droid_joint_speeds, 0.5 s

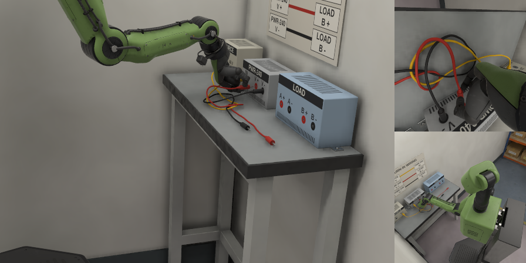R joints 22 -1 77 -59 -111, 648 -190 41, 68 -54 -49, 16 76 -63, 2, tips 16 34 106, 19 57 108, 7 45 64, -10 43 57. Torso joints 759. Base. Camera -295 -1323 460, 53 77 -36, 83 -55 4

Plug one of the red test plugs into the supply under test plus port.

[0.07, 0.01, -0.10, 0.04, 0.00, 1.00, 0.000, 0.000, 0.000, 0.000, 0.000, 0.000, 0.000, 0.000, 0.000, 0.000, 0.000, 0.000, 0.000, 0.000, 0.000, 0.000]
